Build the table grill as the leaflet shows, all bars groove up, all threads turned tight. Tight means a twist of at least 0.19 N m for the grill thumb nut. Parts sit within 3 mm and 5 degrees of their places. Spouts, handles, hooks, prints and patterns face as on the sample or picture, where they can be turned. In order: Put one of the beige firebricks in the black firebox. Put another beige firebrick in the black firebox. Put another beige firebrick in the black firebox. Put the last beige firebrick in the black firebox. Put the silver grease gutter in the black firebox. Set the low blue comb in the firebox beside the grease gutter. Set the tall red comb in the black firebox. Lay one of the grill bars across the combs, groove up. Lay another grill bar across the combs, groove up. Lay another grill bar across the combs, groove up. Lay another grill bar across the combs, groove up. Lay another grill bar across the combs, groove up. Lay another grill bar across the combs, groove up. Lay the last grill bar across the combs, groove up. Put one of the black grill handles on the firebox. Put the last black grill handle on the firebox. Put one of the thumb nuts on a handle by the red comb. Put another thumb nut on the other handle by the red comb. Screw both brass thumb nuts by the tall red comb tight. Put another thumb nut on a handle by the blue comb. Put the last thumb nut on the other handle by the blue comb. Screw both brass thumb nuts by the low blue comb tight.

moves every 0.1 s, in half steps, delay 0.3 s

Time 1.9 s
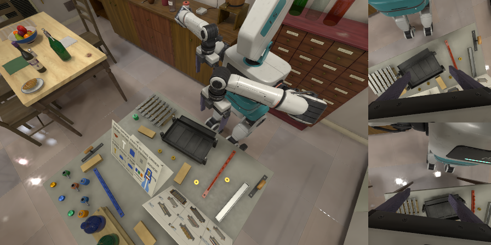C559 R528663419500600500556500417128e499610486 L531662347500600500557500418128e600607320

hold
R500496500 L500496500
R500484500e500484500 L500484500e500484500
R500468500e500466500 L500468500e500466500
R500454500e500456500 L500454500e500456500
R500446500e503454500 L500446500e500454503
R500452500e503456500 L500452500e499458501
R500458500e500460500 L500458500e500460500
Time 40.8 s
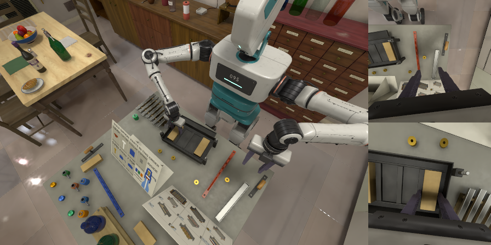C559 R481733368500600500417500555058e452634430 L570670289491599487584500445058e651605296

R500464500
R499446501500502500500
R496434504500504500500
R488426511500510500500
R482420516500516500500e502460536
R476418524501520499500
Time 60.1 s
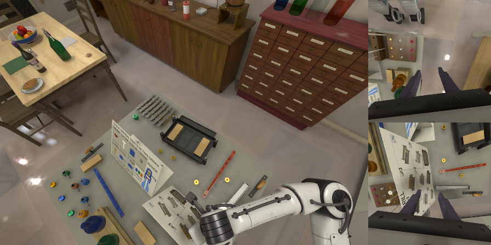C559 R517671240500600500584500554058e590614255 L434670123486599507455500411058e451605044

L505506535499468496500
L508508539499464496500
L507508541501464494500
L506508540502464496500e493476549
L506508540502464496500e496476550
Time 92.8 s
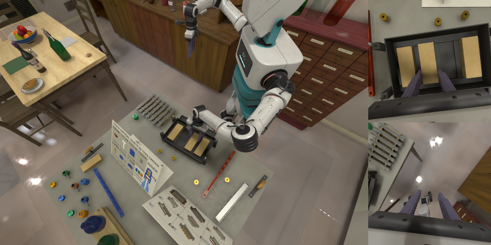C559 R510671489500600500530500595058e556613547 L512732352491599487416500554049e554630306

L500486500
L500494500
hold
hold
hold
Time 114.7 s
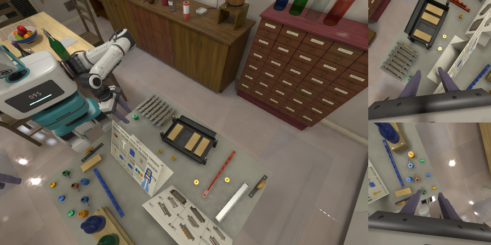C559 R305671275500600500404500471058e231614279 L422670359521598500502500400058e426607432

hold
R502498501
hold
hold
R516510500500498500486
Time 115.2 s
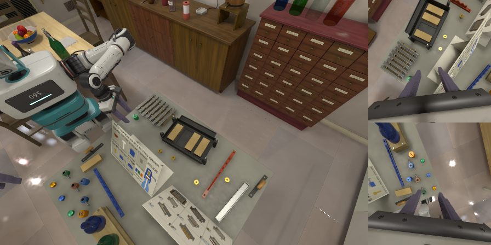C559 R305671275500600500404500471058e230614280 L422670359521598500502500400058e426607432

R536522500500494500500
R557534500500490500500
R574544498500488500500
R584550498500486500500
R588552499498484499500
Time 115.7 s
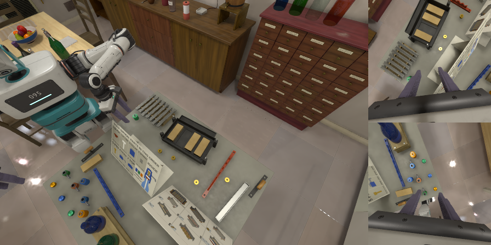C559 R308673275500600500405500469058e234614279 L422670359521598500502500400058e426607432

R588552499500484497500e586506489
R588552499500484497500
R588552499498484499500
R588552499498486499500
R588552499500486497500
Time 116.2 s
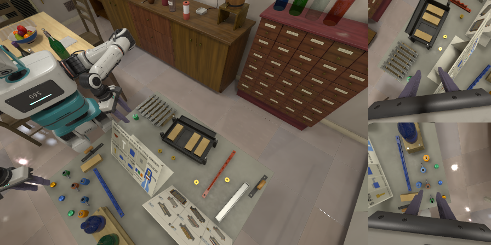C559 R330686275499600500410499457044e256615274 L422670359521598500502500400058e426607432

R589552498500484497500
R589552498498484499500e588528522
R588552499498486499500
R584548498498486499500
R577546497500486497500
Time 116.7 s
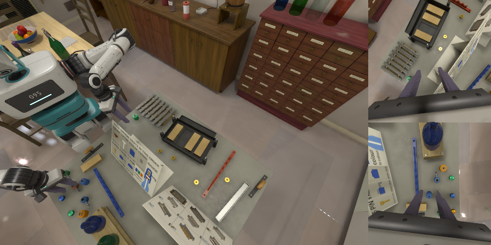C559 R354701274499600500417500444044e280622275 L422670359521598500502500400058e426607432

R561536498500490497500
R542524498498492499500
R522510498
hold
hold
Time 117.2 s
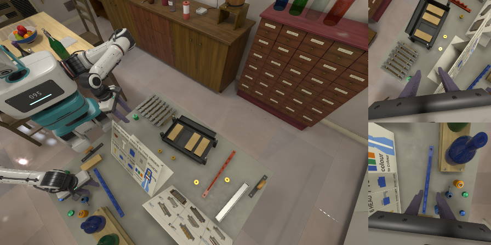C559 R375714275499600501425500434044e302632284 L422670359521598500502500400058e426607432

hold
hold
hold
hold
hold
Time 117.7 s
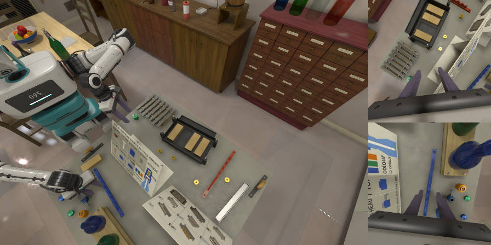C559 R378715274500600500426500433044e305634286 L422670359521598500502500400058e426607432

R500514500
R502530501
R500548503
R500560503e507526508
R502564504
R502560504500500497500
R502550501
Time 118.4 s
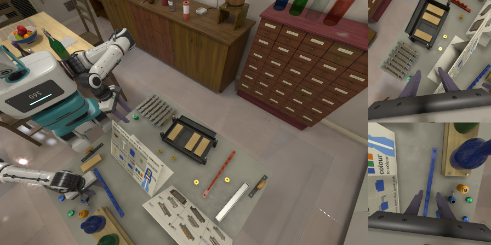C559 R378721274499600500426500433044e306637287 L422670359521598500502500400058e426607432

R500534500
R500516500
R500504500
hold
hold
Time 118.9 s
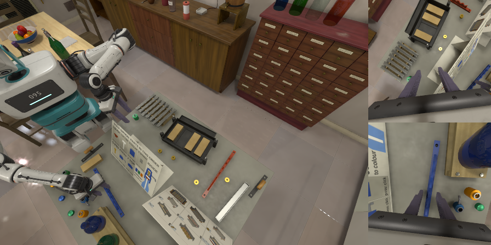C559 R378735275501600500426500433044e307645289 L422670359521598500502500400058e426607432

R500512500
R499522502500500503500
R500530503
R500532500
R500528500
R501518498
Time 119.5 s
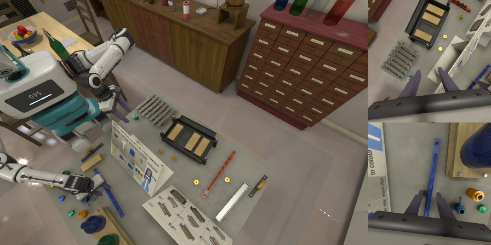C559 R378738275500600500426500433044e308647290 L422670359521598500502500400058e426607432

R501510498
hold
R500500500
R500500500500500500460
R500500500500500500460
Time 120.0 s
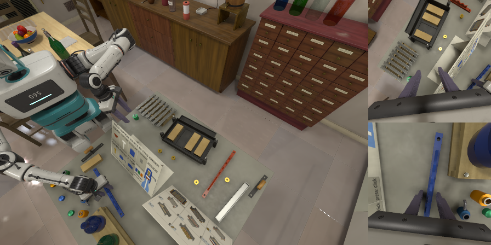C559 R378744275499600500426500433044e310651293 L422670359521598500502500400058e426607432

R500500500500500500460
R500500500500500500463
hold
hold
hold
hold
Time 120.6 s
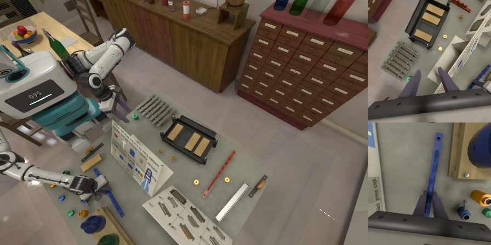C559 R378744275499600500426499433019e310651293 L422670359521598500502500400058e426607432

R500478500 L493500497502506501514
R500456500 L482502491500516503500
R498434499e489450478 L471502485502524504500
R494420501e483446476 L464502481502530504500
R487408497e471440472 L461502479502534504500
R478402498 L458502479502536507500
R467400496 L458504479502536507500
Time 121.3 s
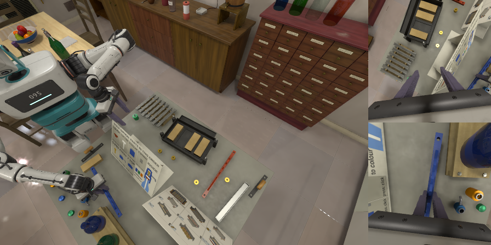C559 R378735275500600500426499433019e308646290 L417670356519598499488501401072e426607430

R460398496 L459502477502536507500
R454398494e446440474 L458502479503536505500
R453398495e447440480 L458502479503536505500
R448402494e444448483 L458504479502536507500
R439410492e436454484 L458504479502536507500
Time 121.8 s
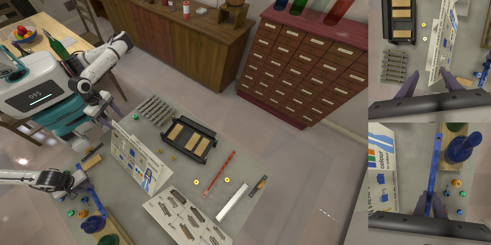C559 R370708274500600500426500433019e297630281 L406671350513599496456502410072e426606424

R426424489e427456485 L458504479502536507500
R412438488 L458506479503536505500
R404450489 L459512480503536505500
R400456487 L459520480503536505500
R399460485 L459530480503536505500
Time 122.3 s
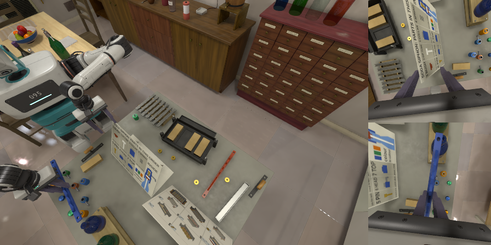C559 R353685272500600500426500433019e280616276 L395672345506600496428501431072e425606416

R399460485e402494503 L459538480505536504500
R402462488e407492510 L459542480504536501500
R409464488e417498513 L461544481504536501500
R428472491e436502513 L461544481506536499500
R452480492 L462546480506536499500
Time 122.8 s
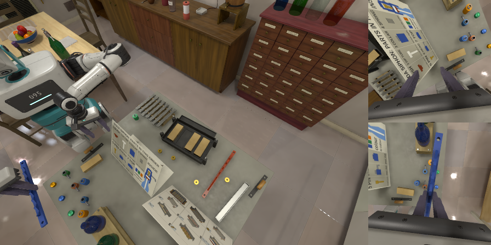C559 R326674268500600500426500433019e253613274 L384680339501600499409500459072e424608404

R475488496 L462546480506534499500
L463546483506534499500e476514447
L461546481506536499500
L462544480506536499500
L462544480506536499500
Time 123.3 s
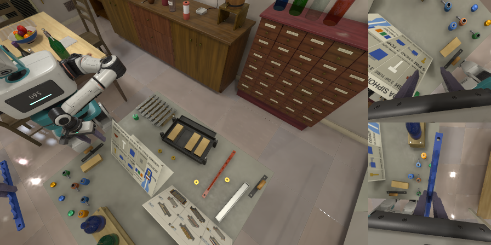C559 R312669266500600500426500433019e238613277 L373692334502600505400502492072e419613390

L461544481504536498500
L461546481504536498500
L462546480507536498500
L462546480507536498500
L462544480504534498500
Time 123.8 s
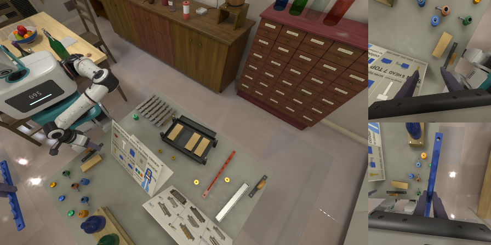C559 R312669266499600500426500433019e239613277 L363704328506599510404503527072e411619375

L464544481504534498500
L465544480506536499500
L465544480506536499500
L467540481504532498500
L473532486503524500500
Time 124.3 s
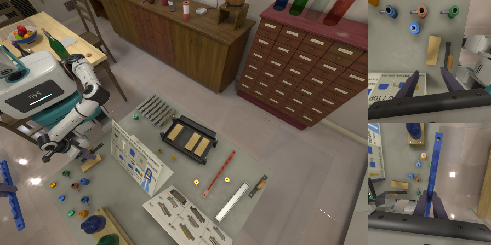C559 R312669266499600500426500433019e239613277 L352717323512598513418502558072e399627362

L482520491502516501500
L491510495500508500500
hold
hold
hold
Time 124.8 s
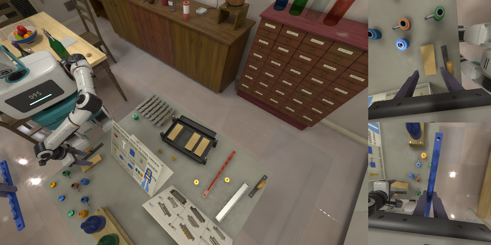C559 R312669266499600500426500433019e239613277 L345726319515598514434500575072e389634356

hold
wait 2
L500516503
L502532504500502500500
L502540504
L502536501
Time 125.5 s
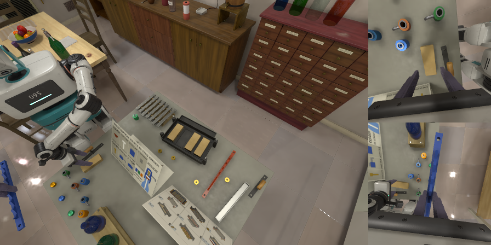C559 R312669266499600500426500433019e239613277 L345726318516598513434500575072e389634355

L499522502
hold
L500500500
hold
hold
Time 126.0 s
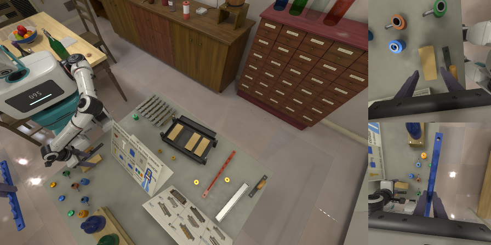C559 R312669266499600500426500433019e239613277 L345734319516598514435500576072e388639355

L500510500
L500520500499498502500
L500524500
L502524501
L500522500
L500518500
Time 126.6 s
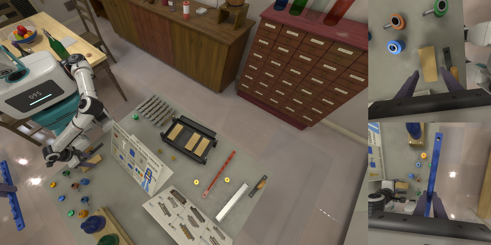C559 R312669266499600500426500433019e239613277 L346737319515598513434500575072e388641355

hold
L500502500
L500500500500500500460
L500500500500500500460
L500500500500500500460
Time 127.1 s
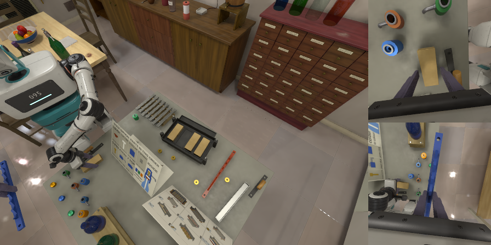C559 R312669266499600500426500433019e239613277 L346741319515598513434500575072e387644355

hold
L500498500500500500460
L500498500500500500490
L500498500500500500490
L500498500500500500490
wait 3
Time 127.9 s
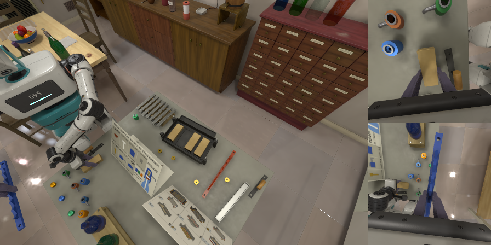C559 R312669266499600500426500433019e239613277 L346741319515598513434500575049e387644355

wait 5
L500476503
L503454505
L516434513
L528420523
L540410533
L547410538
L548410539
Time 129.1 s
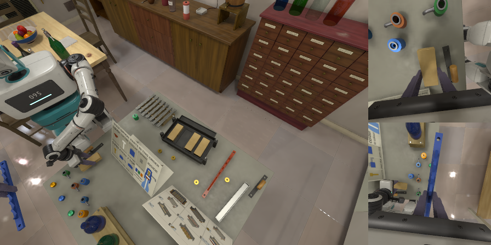C559 R312669266499600500426500433019e239613277 L347733320515598513434500575049e390638356

L548410539
L548410539e541440551
L547410540
L547410540
L548410539
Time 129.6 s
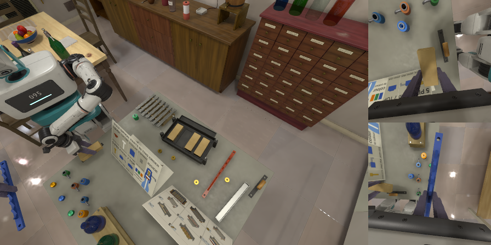C559 R312669266499600500426500433019e238613277 L359709330515598513434500575049e405623368

L548410539
L548412539
L548412539
L551416541
L564440551e524480578
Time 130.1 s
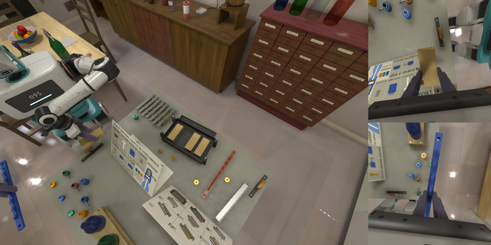C559 R312669266499600500426500433019e238613277 L372685341515598513434500575049e415609385

L576470562501500498500
L583486567
L584492568e521506602
L582494564e512504602
L575496560e510518590
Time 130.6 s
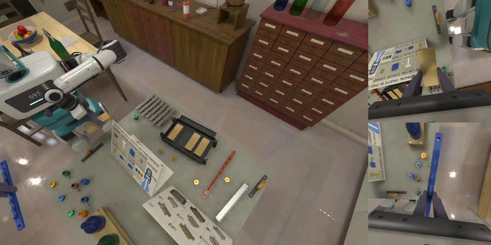C559 R312669266500600500426500433019e238613277 L388667354515598513434500575049e422604406

L559496548e507524565
L540496533e502514542
L519498515
L506498505
hold
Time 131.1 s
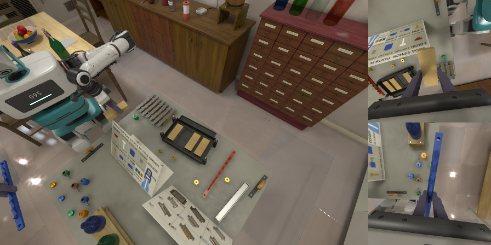C559 R312669266499600500426500433019e238613277 L409666370515598513434500575049e426609431

hold
hold
L498498499
hold
L498500499
hold
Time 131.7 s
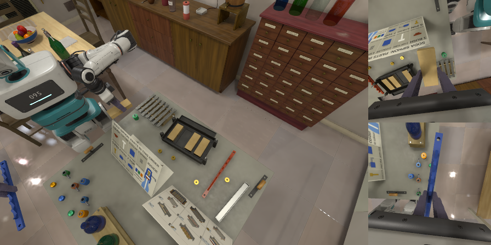C559 R312669266499600500426500433019e239613277 L412666372515598514434500575049e426609433

hold
L500498500
hold
B499500498
B497500492
B494500483
B491500473
